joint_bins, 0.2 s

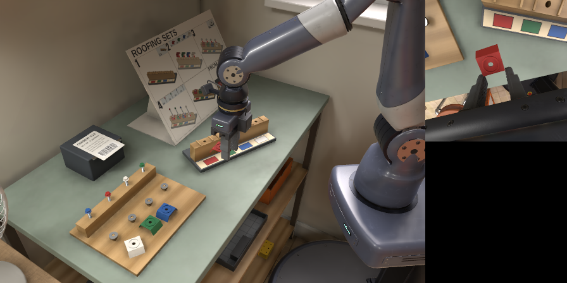R joints 11 24 98 0 58 24, 445 -71 110, 0 0 -100, -57 -82 0, 33. Torso joints 455. Base. Camera 554 616 672, -8 -79 -61, -100 9 1

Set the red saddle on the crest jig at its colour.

138 135 116 128 132 145 65 128 128 128 128
